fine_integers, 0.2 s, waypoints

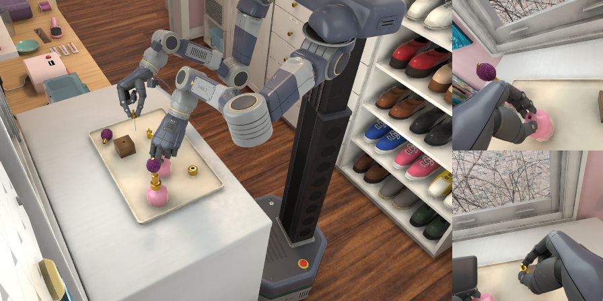R 553 9 151, 12 70 -70, 99 -17 0, 1, tips 15 34 124, 17 56 126, 6 44 67, -10 42 59, -21 41 53. L 505 133 78, 15 -11 -98, -64 -77 -1, 9, tips 15 -34 124, 24 -57 126, 5 -58 125, -10 -43 56, -22 -42 51. Base. Camera 622 983 936, -25 -67 -70, -95 32 3
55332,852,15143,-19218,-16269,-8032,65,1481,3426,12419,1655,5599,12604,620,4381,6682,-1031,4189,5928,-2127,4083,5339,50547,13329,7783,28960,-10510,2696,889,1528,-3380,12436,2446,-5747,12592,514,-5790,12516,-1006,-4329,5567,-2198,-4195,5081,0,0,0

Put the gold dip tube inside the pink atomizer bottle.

55312,862,15172,-19221,-16277,-8036,0,1513,3957,12284,1711,5014,12362,615,4378,6722,-1052,4213,5902,-2080,4028,5354,50530,13403,7761,28966,-10500,2683,993,1529,-3218,12441,2445,-5900,12593,515,-5941,12518,-1044,-4296,5564,-2157,-4183,5106,3,2,1
